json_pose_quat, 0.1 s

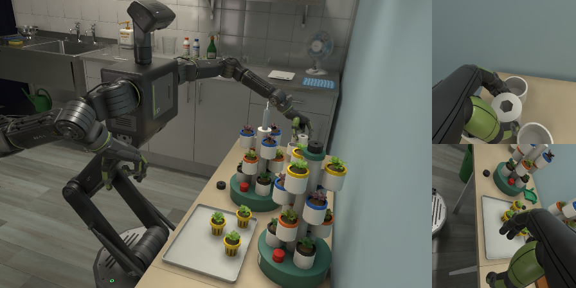R 221 -449 261, 0 -1 -100, 51 86 -1, 63, tips 15 8 124, 24 85 126, 6 86 125, -10 40 66, -22 39 60. L 615 396 110, 27 -46 -85, -86 -51 0, 39, tips 15 -19 124, 24 -72 125, 6 -73 125, -10 -41 57, -21 -41 52. Base. Camera 664 -1060 734, -28 85 -44, 94 33 6
{"right": {"position": [0.221, -0.449, 0.261], "rotation": [0.001, -0.264, -0.964, 0.007], "gripper": 0.063, "thumb": [0.015, 0.008, 0.124], "index": [0.024, 0.085, 0.126], "middle": [0.006, 0.086, 0.125], "ring": [-0.010, 0.040, 0.066], "little": [-0.022, 0.039, 0.060]}, "left": {"position": [0.615, 0.396, 0.110], "rotation": [0.136, 0.835, -0.476, 0.241], "gripper": 0.039, "thumb": [0.015, -0.019, 0.124], "index": [0.024, -0.072, 0.125], "middle": [0.006, -0.073, 0.125], "ring": [-0.010, -0.041, 0.057], "little": [-0.021, -0.041, 0.052]}, "base": [0.000, 0.000, 0.000]}

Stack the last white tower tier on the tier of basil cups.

{"right": {"index": [0.024, 0.086, 0.125], "little": [-0.021, 0.039, 0.060]}, "left": {"position": [0.615, 0.385, 0.162], "gripper": 0.024, "thumb": [0.017, -0.039, 0.120], "index": [0.023, -0.062, 0.123], "middle": [0.006, -0.063, 0.122], "ring": [-0.011, -0.041, 0.057], "little": [-0.021, -0.041, 0.051]}}
